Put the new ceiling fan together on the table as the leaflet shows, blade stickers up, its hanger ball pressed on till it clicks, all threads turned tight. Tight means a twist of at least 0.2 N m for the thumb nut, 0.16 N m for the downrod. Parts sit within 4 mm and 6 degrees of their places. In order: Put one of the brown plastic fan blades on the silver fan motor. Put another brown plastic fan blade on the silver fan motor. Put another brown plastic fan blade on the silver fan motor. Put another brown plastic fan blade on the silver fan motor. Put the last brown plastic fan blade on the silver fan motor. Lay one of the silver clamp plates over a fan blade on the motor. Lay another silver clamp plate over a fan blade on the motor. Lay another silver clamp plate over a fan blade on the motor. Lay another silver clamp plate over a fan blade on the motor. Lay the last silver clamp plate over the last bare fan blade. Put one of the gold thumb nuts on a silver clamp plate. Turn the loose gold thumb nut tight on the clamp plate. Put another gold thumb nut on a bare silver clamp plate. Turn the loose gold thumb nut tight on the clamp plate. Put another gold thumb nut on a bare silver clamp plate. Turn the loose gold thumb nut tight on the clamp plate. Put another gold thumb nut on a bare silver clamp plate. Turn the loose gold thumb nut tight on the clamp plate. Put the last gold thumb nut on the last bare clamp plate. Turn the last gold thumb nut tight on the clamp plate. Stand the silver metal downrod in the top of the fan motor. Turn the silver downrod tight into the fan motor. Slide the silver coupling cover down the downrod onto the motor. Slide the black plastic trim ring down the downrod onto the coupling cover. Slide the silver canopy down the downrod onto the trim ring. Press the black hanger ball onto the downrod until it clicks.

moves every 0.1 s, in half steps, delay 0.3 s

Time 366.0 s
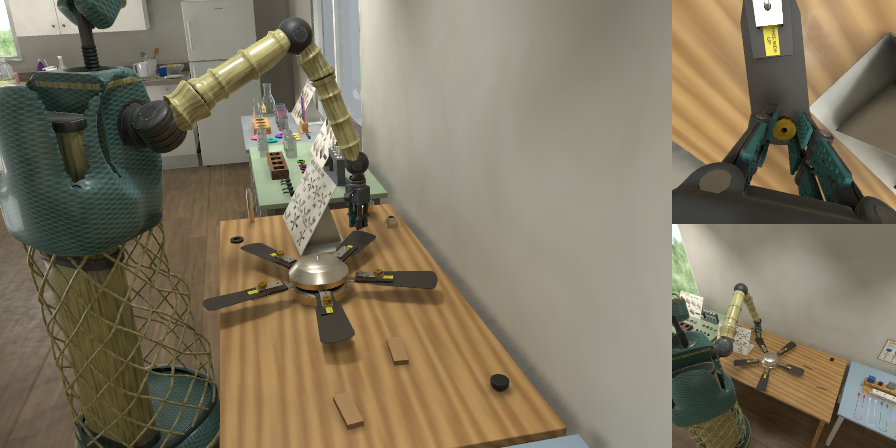C522 R511701743500600501428500570024e463533740

R489492424500416500500e513486450
R490496428498420501500e512490452
R490506436498430501500e513500462
R492514448500442500500e514508470
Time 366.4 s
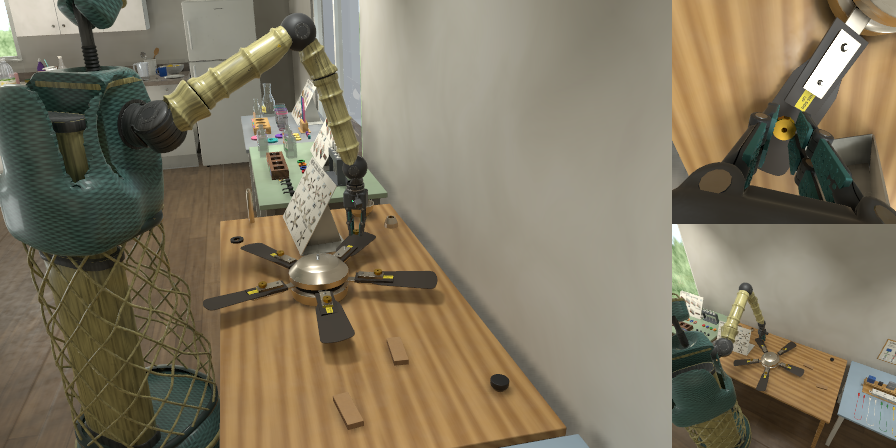C522 R508700726500600501401500513024e467530728

R495516464500460500500e512512484
R496514480500476500500e508512493
R495506491497488499500e504506499
Re502502499
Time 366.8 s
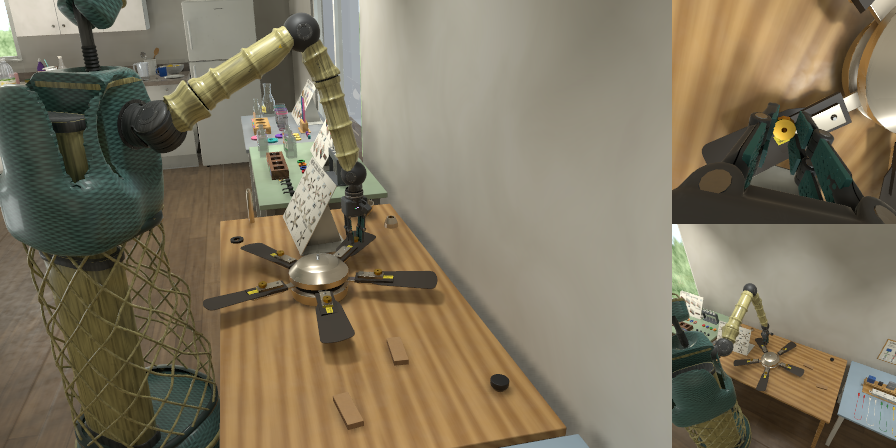C522 R507702713499600501406500466024e470529719

R498498501500500500500
hold
hold
hold
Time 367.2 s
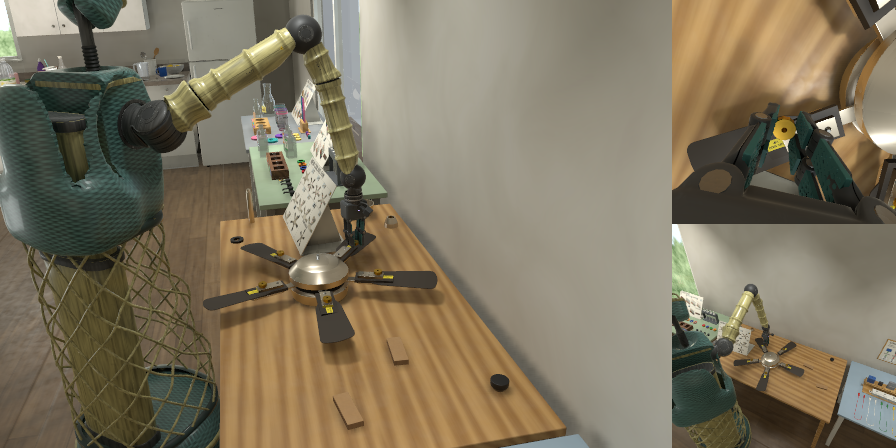C522 R506703711500600500409500458024e471531717

R489498506e497498509
R478496511e492496515
R465498515e490492516
R457498518e490492516
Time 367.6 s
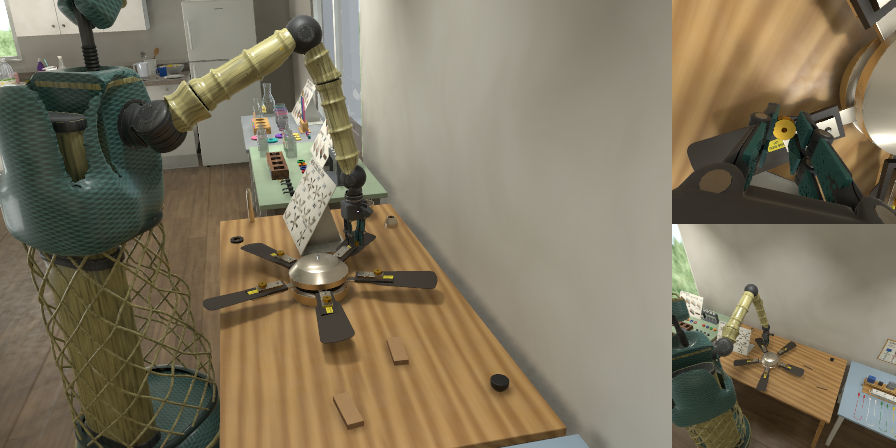C522 R506703711499600500409499459024e471531717

R465502515e493496513
R482506508e499502509
R490504503e501504504
R496500501502500499500e500500500
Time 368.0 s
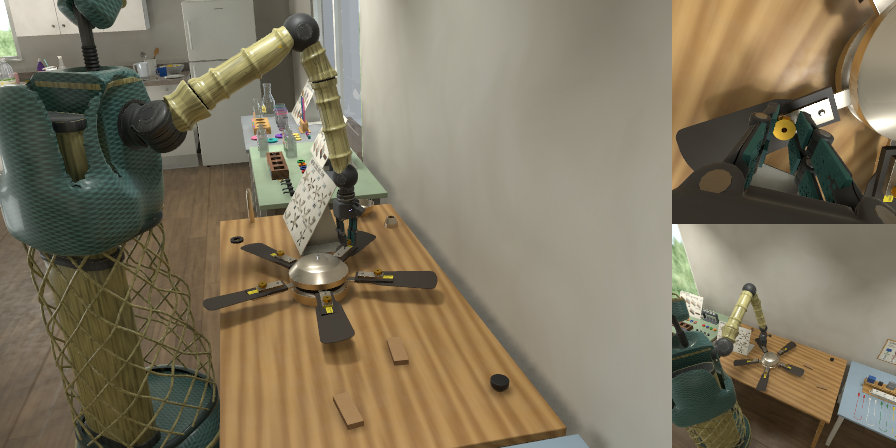C522 R499703715500600500409500459024e469529720

hold
hold
hold
hold
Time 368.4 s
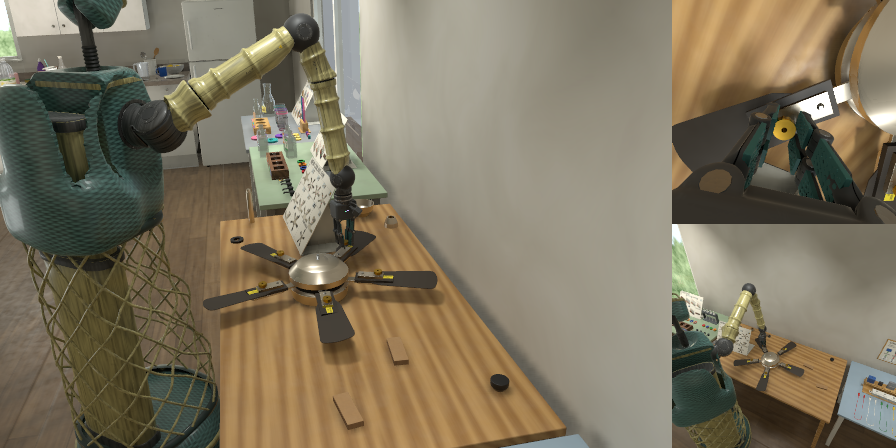C522 R497704715500600500409500459024e469530721

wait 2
R500500500
R500504500
R498508501
R498510501
R498510501
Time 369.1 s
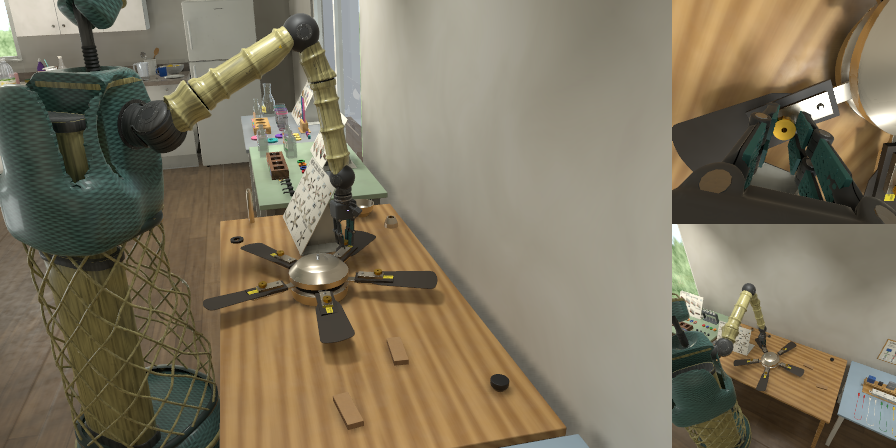C522 R497704715500600501409500459024e469530721

R498496501 B500500500
hold
hold
hold
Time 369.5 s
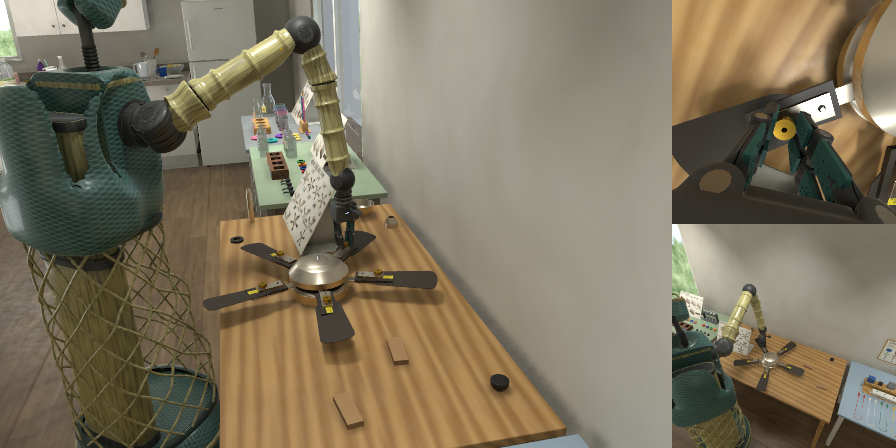C522 R497706715500600500409500459024e470532721

R501500502
hold
hold
R500502500497500499500
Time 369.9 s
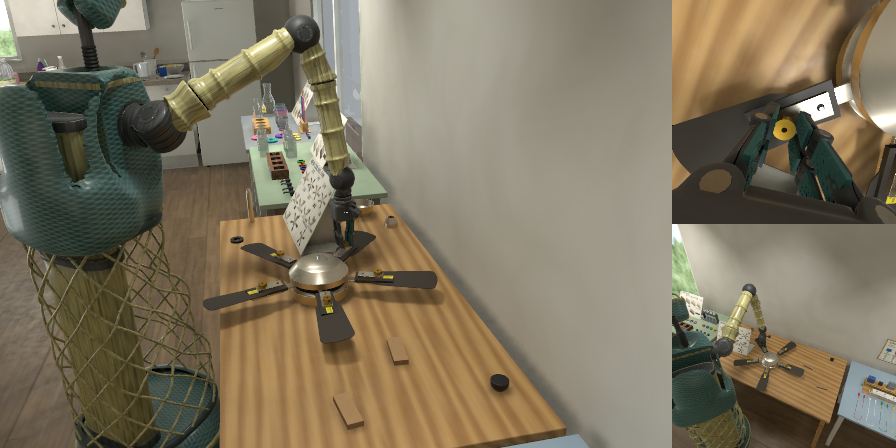C522 R497705715500600501409500459024e470531721

R500504500
hold
hold
hold
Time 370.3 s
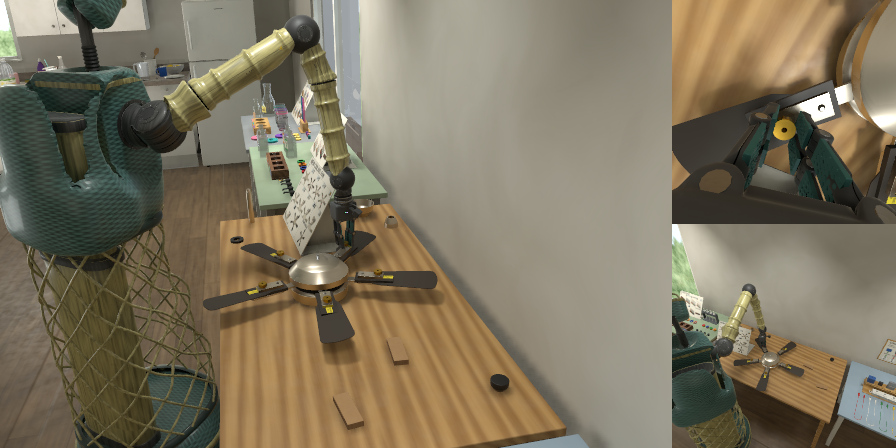C522 R497706715500600500409500459024e470531722

R501500502
R501504502
R501508502
R500510500
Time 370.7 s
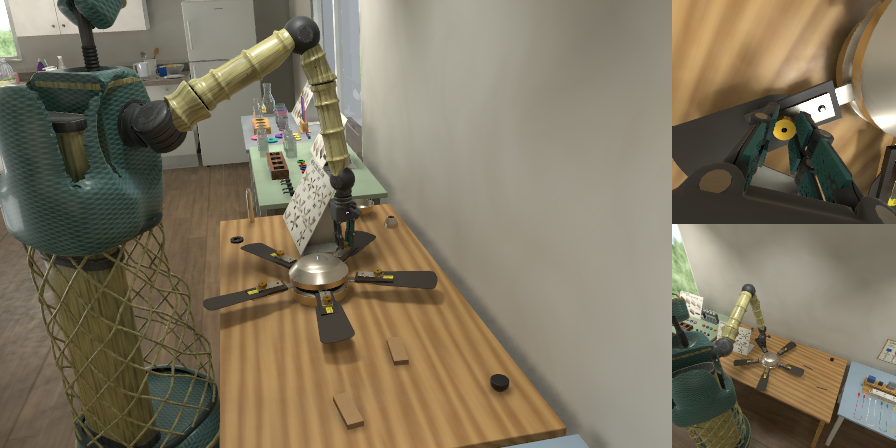C522 R497706715500600499409500459024e470532723

R500500500500500500500
hold
R501500502
hold
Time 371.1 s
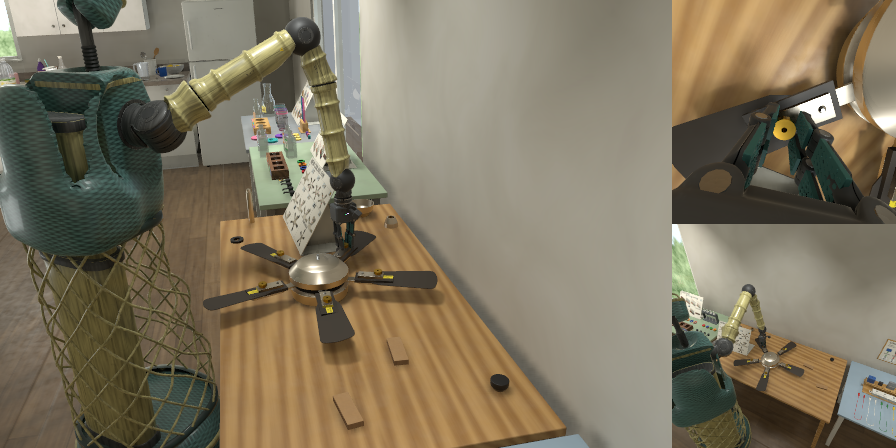C522 R497707715500600499409499459024e470533723

hold
hold
R501500502502508499500
R501500502502548499500
R501500502502592499500
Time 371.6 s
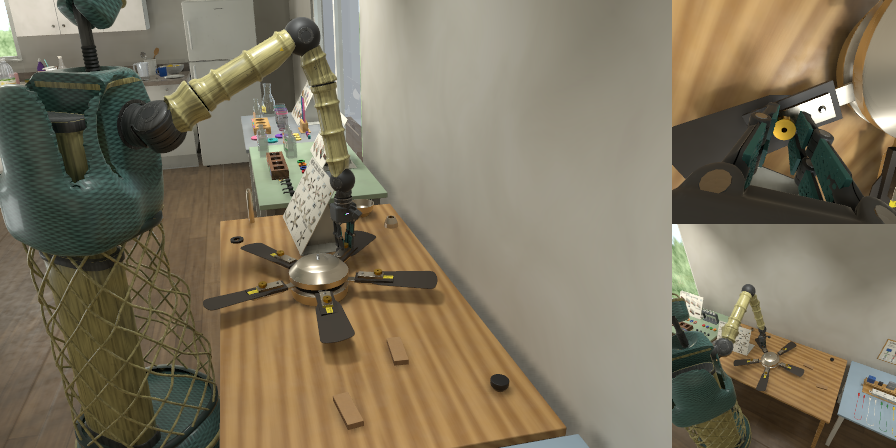C522 R497707715500600499409499459024e470533724

R501502502502614499500
R499502503502618499500
R499502503500620500500e480516563
R499502503500618500500
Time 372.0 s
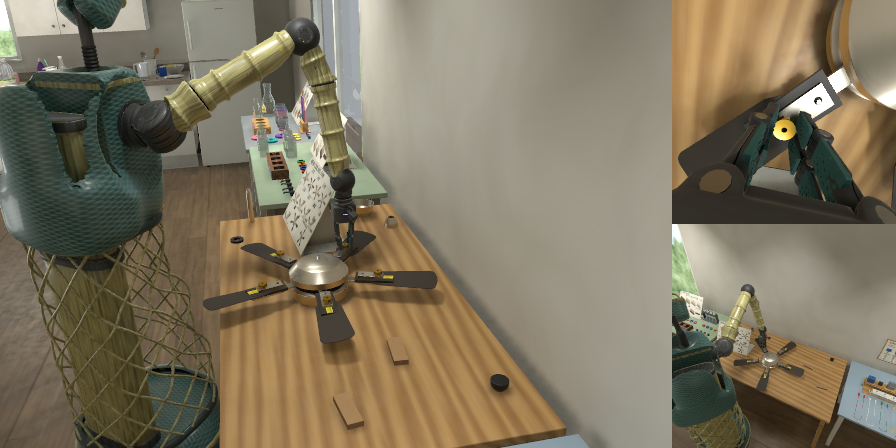C522 R497707715500600500400500493024e469533727

R499502503500616500500
R499502503500614500500
R499502503500612500500e477528560
R499502503500610500500
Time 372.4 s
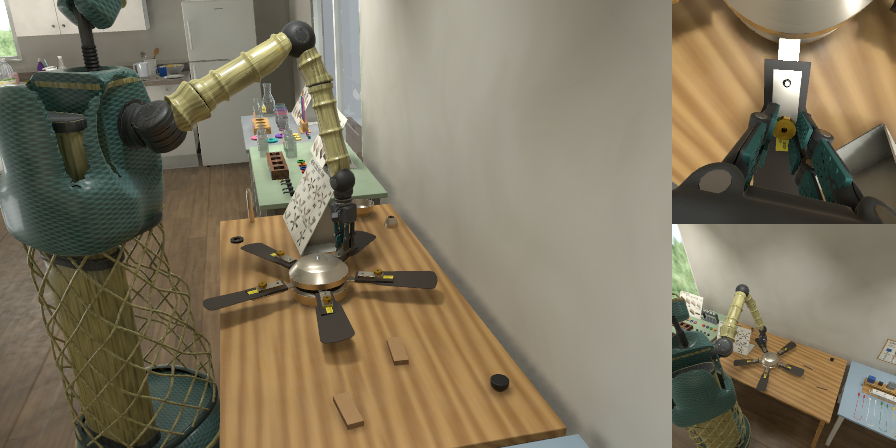C522 R497707715500600500431500572024e465536740

R499502503500606500500
R499502504501604502500e486524534
R497502505503604501500
R499502504502604499500
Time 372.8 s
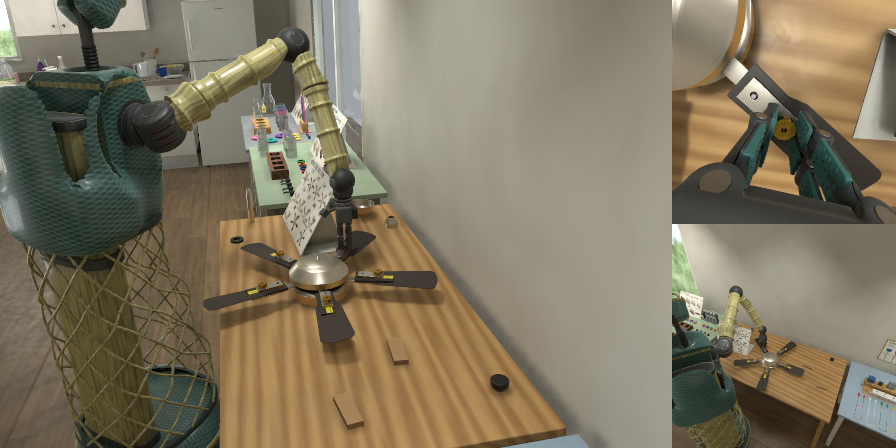C522 R497707715500600500507500600024e459542754

R499502504500604500500
R499502504500604500500e493514517
R499502504502604499500
R499502504503602501500
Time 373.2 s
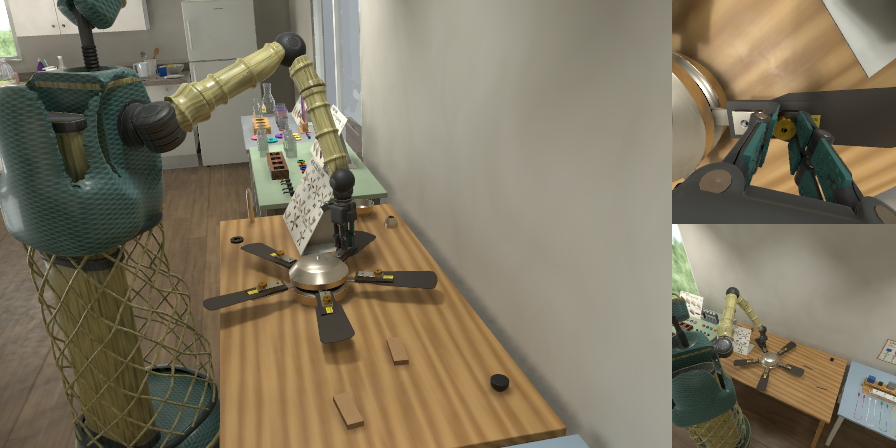C522 R497707715500600500575500566024e456546761

R499502504503602501500
R500502506500602500500e495510510
R500502506500604500500
R500502506502604499500
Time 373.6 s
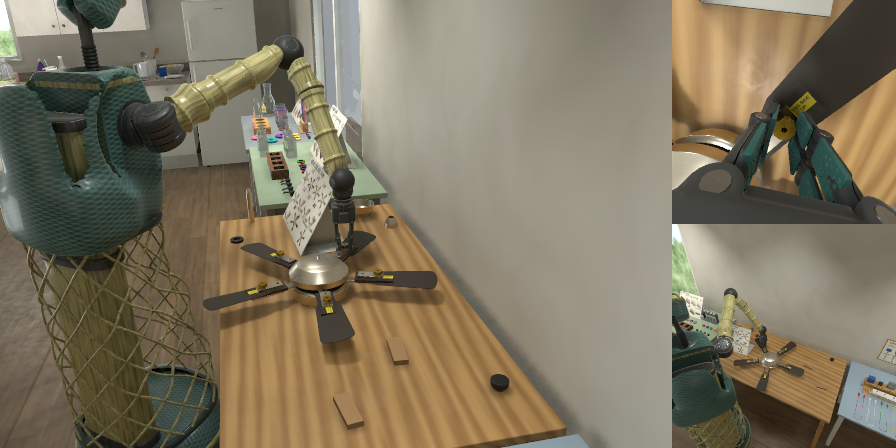C522 R497707715500600500600500495024e454549765

R499502504502604499500
R499502504502602499500
R501502504502602499500e502506499
R501502504503602501500
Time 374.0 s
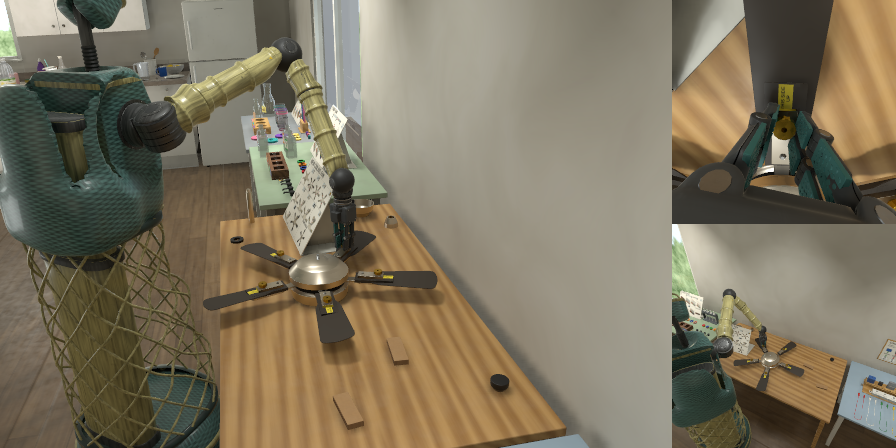C522 R497707715500600500568499427024e452551768

R501502504502602499500
R501504504502604499500
R501504504502588499500
R501502504502548499500e505498494
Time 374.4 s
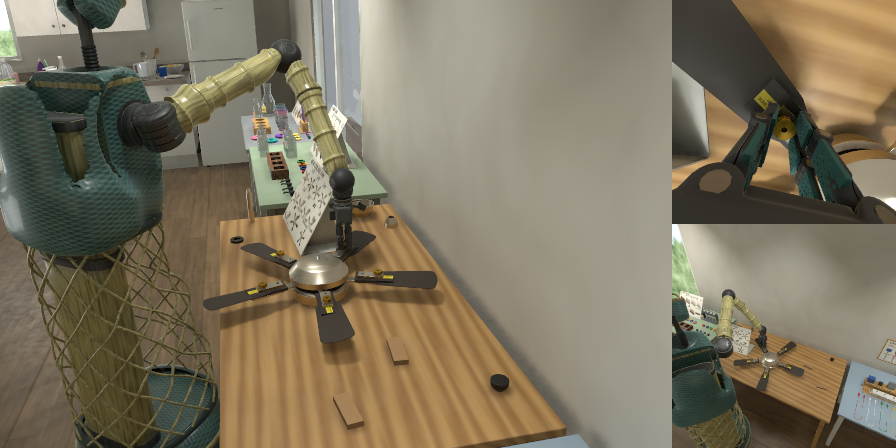C522 R497707715500600500499500400024e452552769

R501502504502516499500
hold
R501502504502500499500
R500500500500500500500
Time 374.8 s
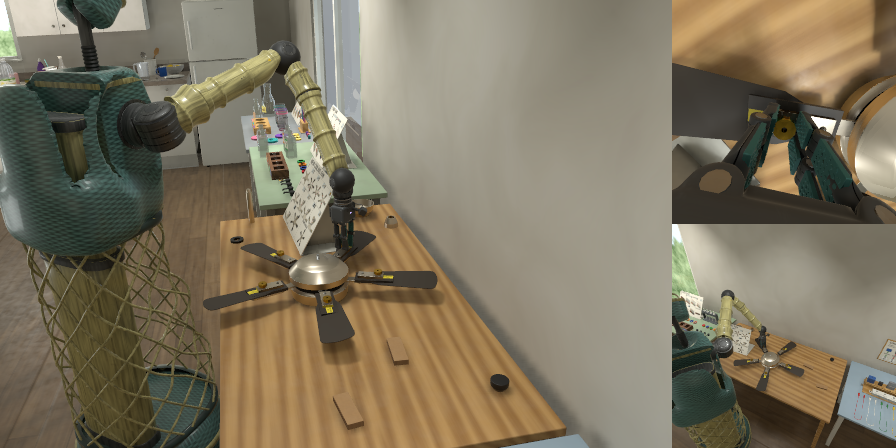C522 R497707715500600500443500418024e451553770

hold
hold
hold
hold
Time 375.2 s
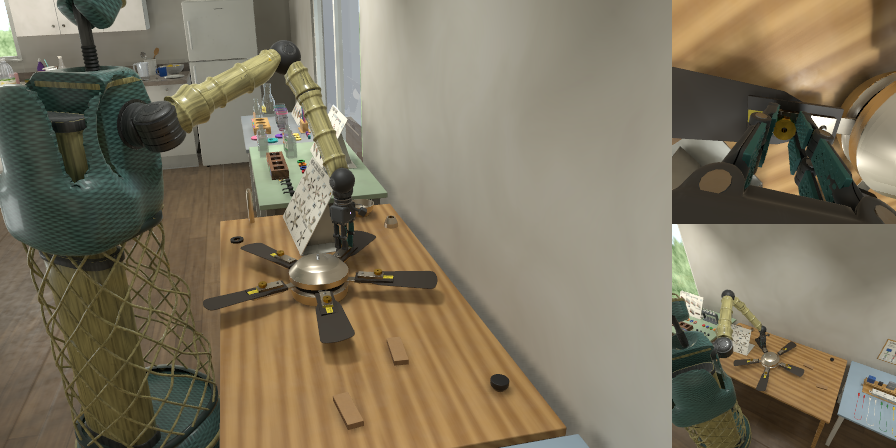C522 R497707715500600500442500419024e451553770

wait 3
R500500500500500500511
hold
R499502503502498499500
hold
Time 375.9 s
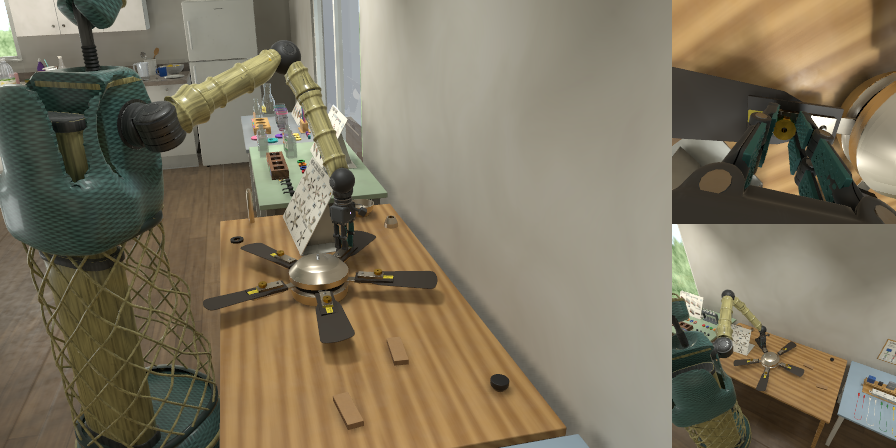C522 R497707715500600500442500419024e451553770

R498498501500496500500
R498498501500462500500
R498500501500422500500
R500500500499402498500
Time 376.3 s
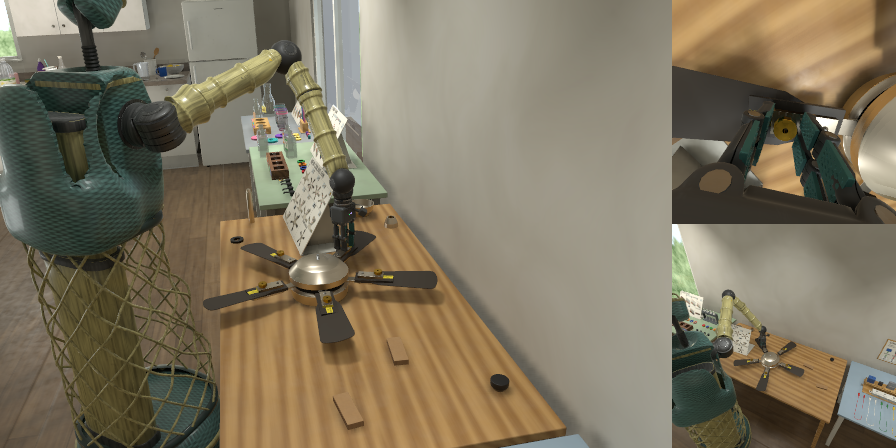C522 R497708715500600500443500418035e452553770

R500498500499398498500
R498498501500396500500e505492490
R498498501500396500500
R499498498500398500500
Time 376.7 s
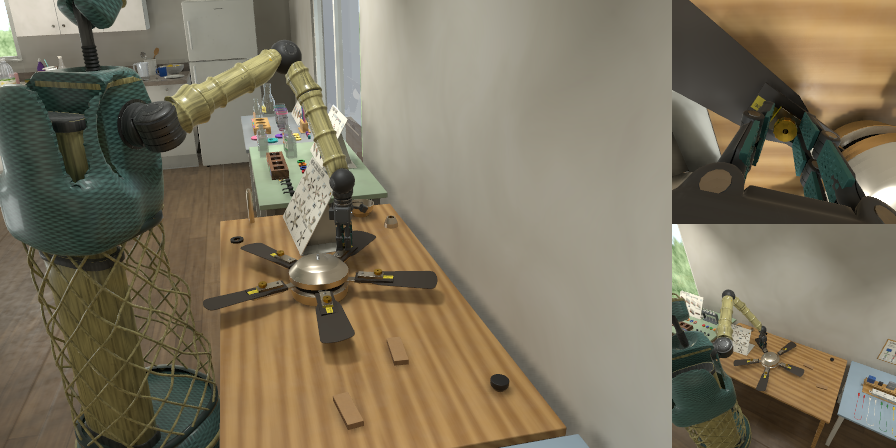C522 R497708715501600500496500400035e452553769

R499500498499398498500
R500500500499398498500
R498498501500398500500e505492490
R498498501500398500500
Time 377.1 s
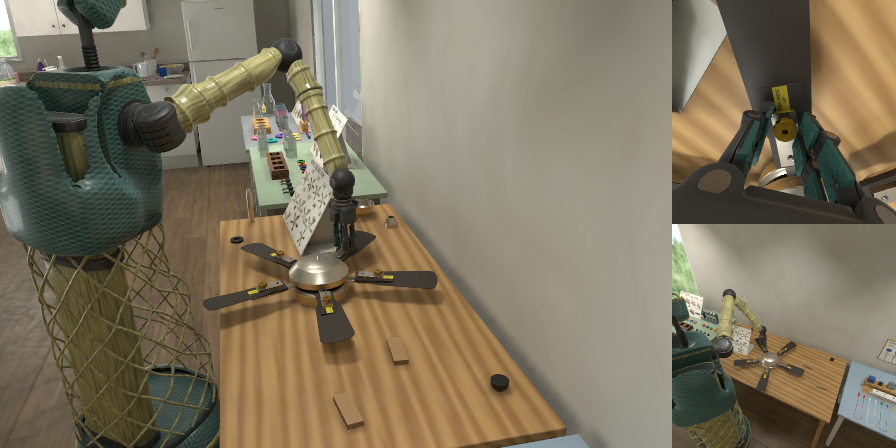C522 R497708715500600500567500426035e452551768

R499500498500398500500
R500500500499398498500
R499498503499398498500e508486485
R498498501500398500500
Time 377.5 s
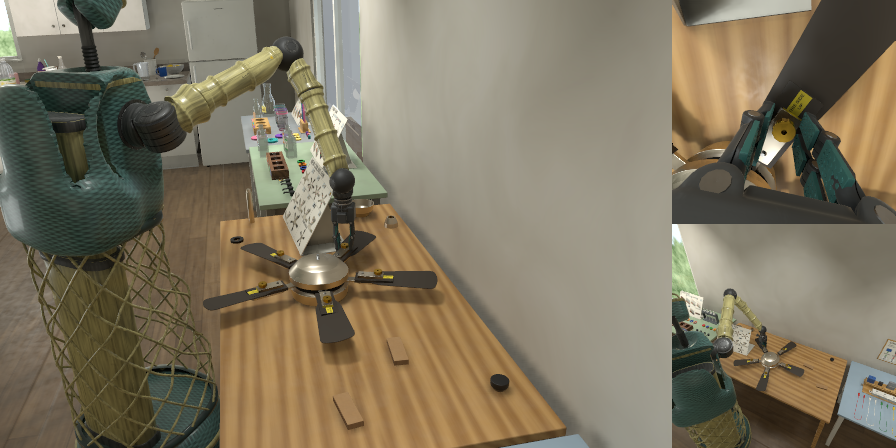C522 R497708715500600500600500494035e454550766

R497498499500398500500
R499500498500398500500
R500498500499398498500e511484476
R498498501499398498500
